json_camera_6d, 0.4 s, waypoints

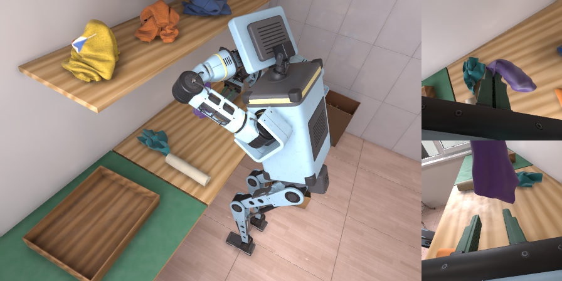R 83 -259 1684, -56 73 -40, -83 -46 33, 37. L -9 -296 1394, -63 24 74, 78 12 62, 2. Base. Camera 1149, 10 -71 -69
{"right": {"position": [0.083, -0.259, 1.684], "rotation": [-0.062, -0.515, -0.855, -0.825, -0.455, 0.334], "gripper": 0.037}, "left": {"position": [-0.009, -0.296, 1.394], "rotation": [-0.064, -0.962, 0.264, 0.776, 0.119, 0.620], "gripper": 0.002}, "base": [0.000, 0.000, 0.000]}

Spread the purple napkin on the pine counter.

{"right": {"position": [0.079, -0.252, 1.679], "rotation": [-0.055, -0.523, -0.851, -0.823, -0.459, 0.335], "gripper": 0.037}, "left": {"position": [-0.007, -0.292, 1.392], "rotation": [-0.299, -0.952, 0.068, 0.733, -0.183, 0.656], "gripper": 0.001}, "base": [0.000, 0.000, 0.000]}
